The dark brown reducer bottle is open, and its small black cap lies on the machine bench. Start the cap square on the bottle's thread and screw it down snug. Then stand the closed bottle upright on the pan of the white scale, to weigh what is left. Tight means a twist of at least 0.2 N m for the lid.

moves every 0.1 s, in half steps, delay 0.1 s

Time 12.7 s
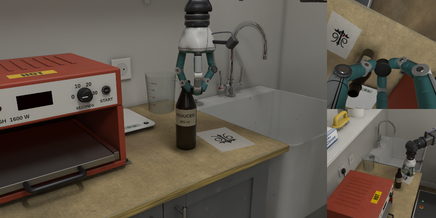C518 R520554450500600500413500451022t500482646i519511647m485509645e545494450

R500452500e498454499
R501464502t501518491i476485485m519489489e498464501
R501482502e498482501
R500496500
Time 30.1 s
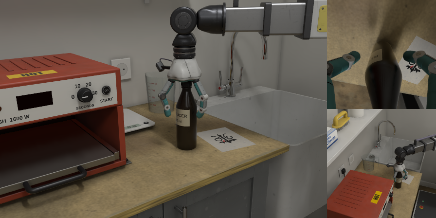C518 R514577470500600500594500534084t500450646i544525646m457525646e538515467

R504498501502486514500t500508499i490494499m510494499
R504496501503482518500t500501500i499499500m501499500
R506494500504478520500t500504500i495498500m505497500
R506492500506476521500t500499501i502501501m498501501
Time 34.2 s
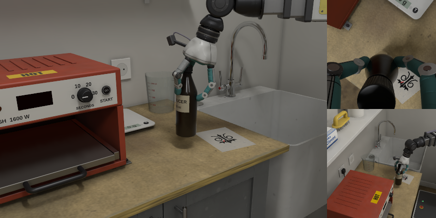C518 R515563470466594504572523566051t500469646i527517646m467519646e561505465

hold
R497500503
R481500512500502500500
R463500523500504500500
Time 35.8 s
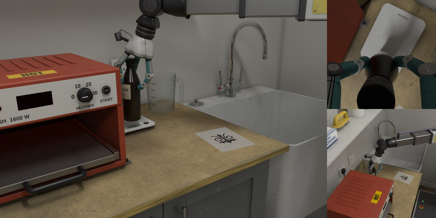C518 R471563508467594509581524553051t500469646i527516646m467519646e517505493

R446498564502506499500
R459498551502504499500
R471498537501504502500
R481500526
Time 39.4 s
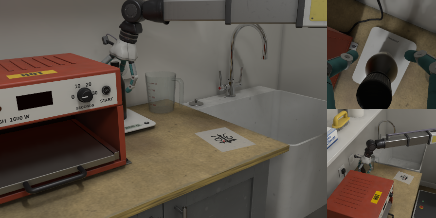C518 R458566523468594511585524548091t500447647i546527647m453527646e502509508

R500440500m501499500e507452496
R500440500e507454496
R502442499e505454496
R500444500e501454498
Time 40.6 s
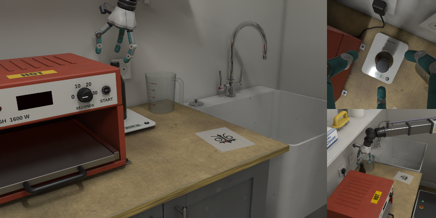C518 R458542522468594511585524548090t500447647i546527647m454527646e502484508

hold
hold
hold
hold
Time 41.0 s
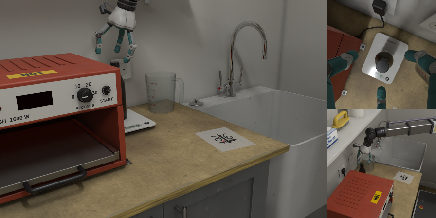C518 R458542522467594511585524548090t500447647i546527647m454527646e502485508

hold
hold
hold
hold
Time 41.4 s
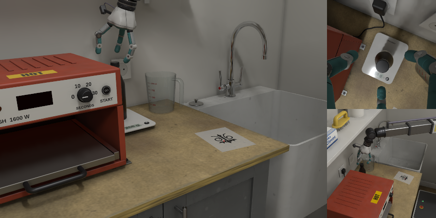C518 R458542522467594511585524548090t500447647i546527647m454527646e502485508

done
